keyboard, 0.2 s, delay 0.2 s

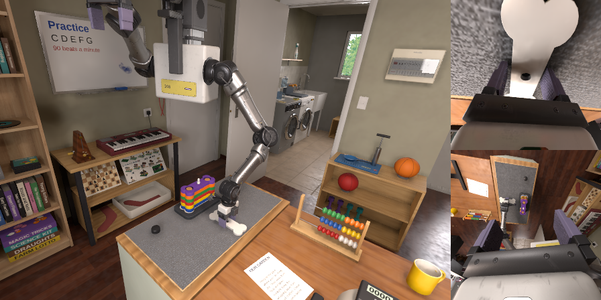R -321 -55 722, 0 100 0, -93 0 38, 94. L 52 739 881, 0 100 0, 65 0 76, 62. Base. Camera 763, 2 39 92, 100 -6 0

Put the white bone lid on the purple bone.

L> x23
